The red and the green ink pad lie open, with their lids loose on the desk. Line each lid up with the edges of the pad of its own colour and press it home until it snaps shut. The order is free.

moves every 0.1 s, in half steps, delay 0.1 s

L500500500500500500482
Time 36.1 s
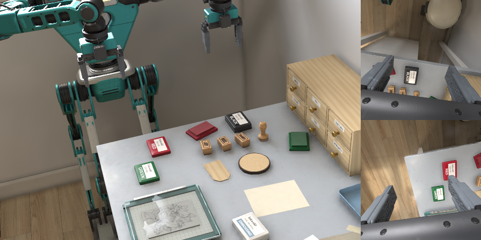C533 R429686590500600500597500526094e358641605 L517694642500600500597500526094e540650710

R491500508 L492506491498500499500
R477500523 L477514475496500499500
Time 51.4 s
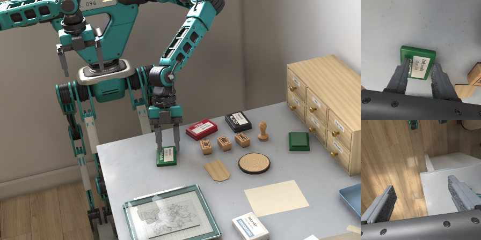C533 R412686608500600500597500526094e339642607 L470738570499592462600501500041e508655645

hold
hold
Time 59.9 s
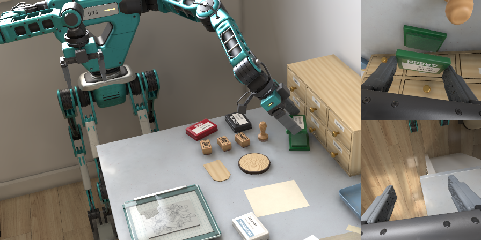C533 R412697607500600500597500526094e339651607 L564726573561578491514500599083e511667647

R500538500e500540500 L500538500e500540500
R500532500e500536500 L500532500e502534501
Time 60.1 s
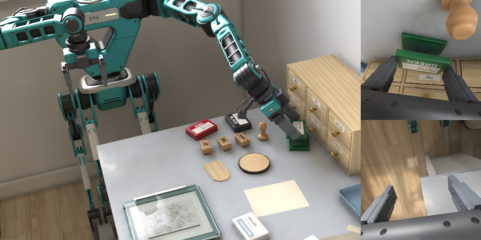C533 R412701607500600500597500526094e339655607 L564730573561578491514500599083e511671647

R500516500e500522503 L500516500e502520501
L500502500
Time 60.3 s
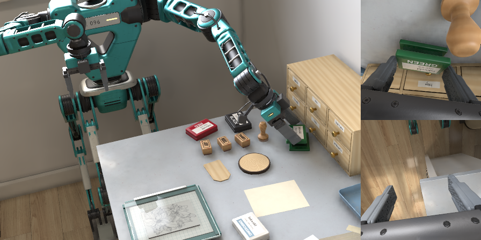C533 R412704607500600500597500526094e339659607 L564733573561578491514500599083e511676647

hold
hold
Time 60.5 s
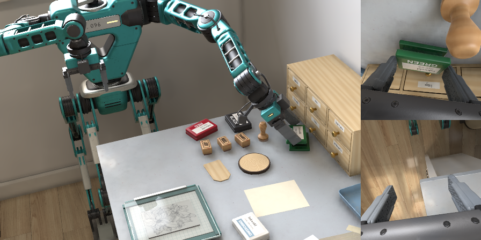C533 R412704607500600500597500526094e339660607 L564733573561578491514500599083e511676648

hold
hold
hold
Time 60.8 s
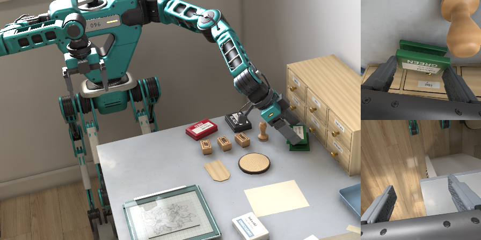C533 R412704607500600500597500526094e339660607 L564733573561578491514500599083e511676647

hold
L504506498500502503500
L510512497
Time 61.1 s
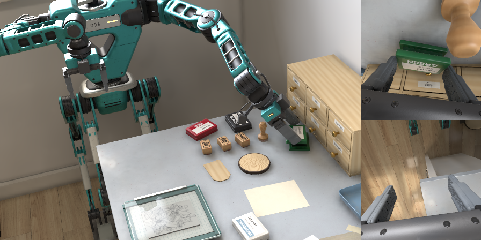C533 R412704607500600500597500526094e339660607 L564733573561579491514500599083e511676647

L510514497500502500500
L507512498
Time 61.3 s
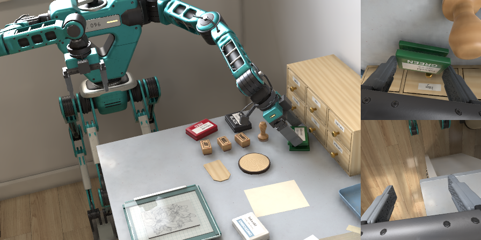C533 R412704607500600500597500526094e339660607 L565735572560579491515500599083e510678647

L506510499
L503510500
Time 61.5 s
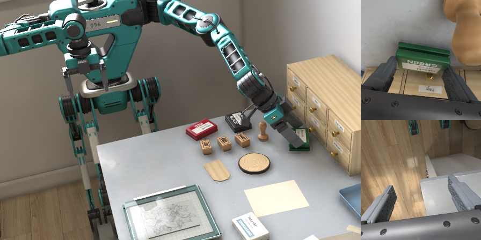C533 R412704607500600500597500526094e339660607 L566736572561579490515500599083e510679646

L503510500
L500512500
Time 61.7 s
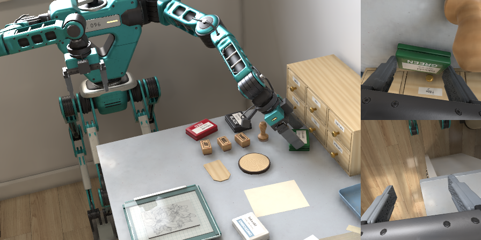C533 R412704607500600500597500526094e339660607 L566736572561579490515500599083e509680646

L500516500
L500522500
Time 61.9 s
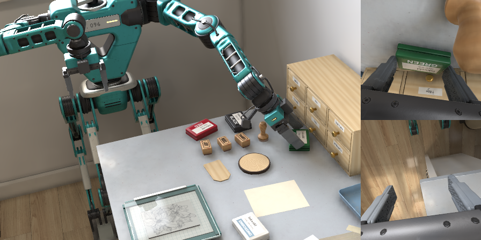C533 R412704608500600500597500526094e339660607 L566737572561578490515500599083e509681646

L500522500
hold
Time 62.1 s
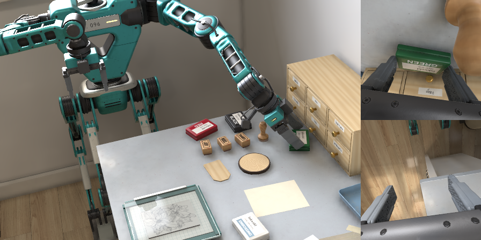C533 R411704608500600500597500526094e339660607 L566737572561578490515500599083e509681646

hold
L500512500500500503511
L500504500
L500502500
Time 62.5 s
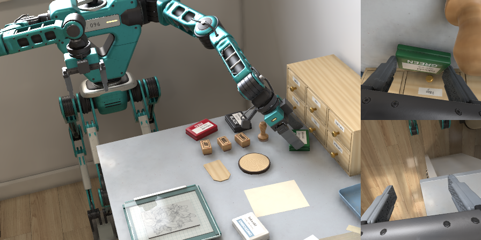C533 R412704608500600500597500526094e339660607 L566737572561579491515500599083e509681646

hold
hold
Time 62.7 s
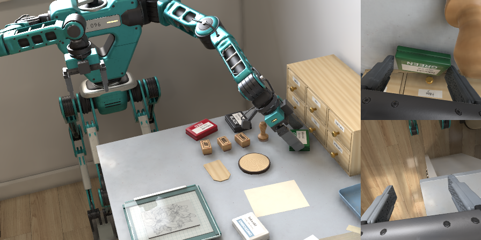C533 R412704607500600500597500526094e339660607 L566737572560579491515500599094e509681646

L500496500
L499474502
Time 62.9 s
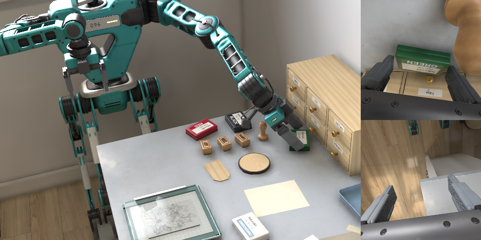C533 R412704607500600500597500526094e339660607 L566737572560579491515500599094e509681646

L498450506
L487436520
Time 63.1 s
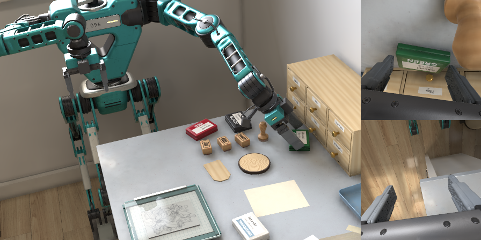C533 R412704607500600500597500526094e339660607 L566735572560579491515500599094e510679646

L476430535
L470432545e545428557
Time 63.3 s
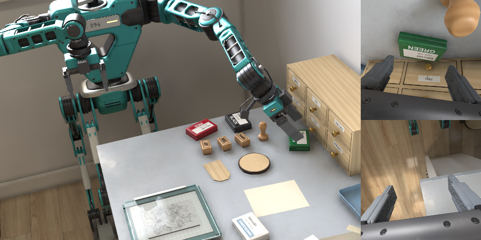C533 R412704607500600500597500526094e339660607 L565728574560579490515500599094e514673650

L465440549e538438556
L469454544
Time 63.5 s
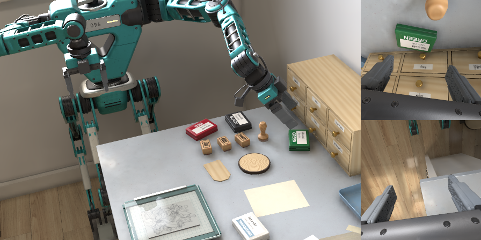C533 R412704607500600500597500526094e339660607 L561720579561579490516501599094e519665656

L477466533
L488480519
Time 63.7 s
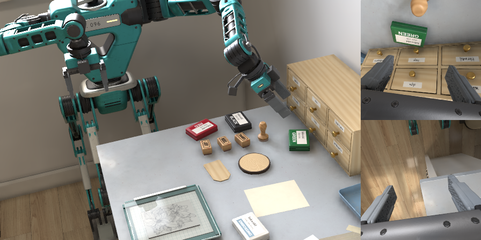C533 R412704607500600500597500526094e339660607 L558714584561579490516501599094e523660662

hold
hold
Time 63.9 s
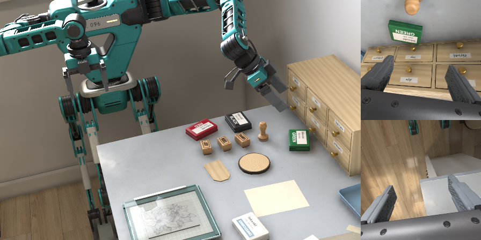C533 R412704607500600500597500526094e339660607 L556712586561579490515501599094e524659664

L500502500
hold
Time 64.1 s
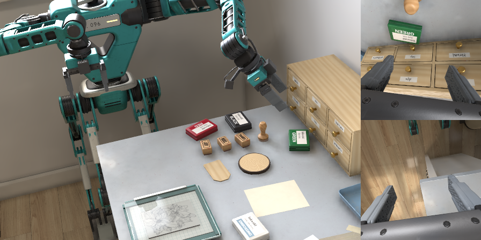C533 R412704607500600500597500526094e339660607 L556712586560579490515500599094e524659664

hold
hold
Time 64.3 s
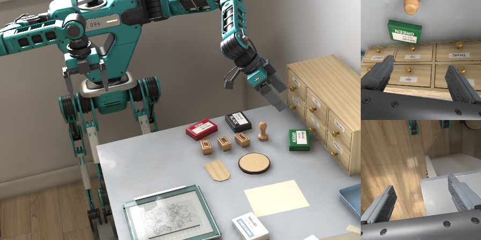C533 R412704607500600500597500526094e339660607 L556712586560579490515500599094e524659664

hold
hold
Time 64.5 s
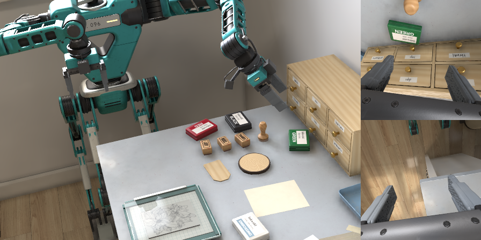C533 R412704607500600500597500526094e339660607 L556712586560579490515500599094e524659664

hold
hold
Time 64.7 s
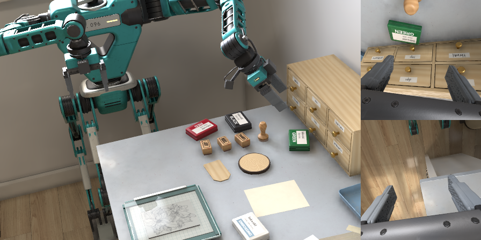C533 R412704607500600500597500526094e339660607 L556712586560579491515500599094e524659664

done
